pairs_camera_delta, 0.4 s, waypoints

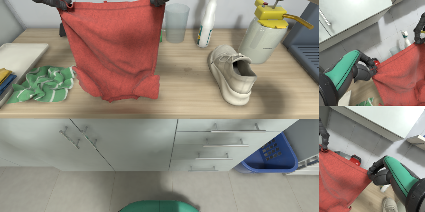R -3 -228 331, -30 12 94, -12 -99 9, 0, tips 16 47 122, 24 53 125, 6 53 124, -10 43 56, -22 42 51. L -211 -228 329, 32 12 94, -12 99 -9, 0, tips 16 -40 124, 23 -52 125, 8 -53 125, -10 -43 56, -22 -42 51. Base. Head 0 46. Camera 1294, 0 -61 -80

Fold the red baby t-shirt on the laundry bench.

R: position x=+9 y=-2 z=+1 grip=+1 thumb thumb_x=+1 thumb_y=+15 thumb_z=-7 index index_x=-2 index_y=-9 index_z=-4 middle middle_x=+0 middle_y=-8 middle_z=-5 ring ring_x=+0 ring_y=+0 ring_z=+0 little little_x=+1 little_y=-1 little_z=+1 | L: position x=+10 y=-2 z=+1 thumb thumb_x=+2 thumb_y=-21 thumb_z=-9 index index_x=-2 index_y=+11 index_z=-5 middle middle_x=-2 middle_y=+10 middle_z=-5 ring ring_x=+0 ring_y=+0 ring_z=+0 little little_x=+0 little_y=+0 little_z=+0 | base forward=-2 left=+8 turn_left=+0.0
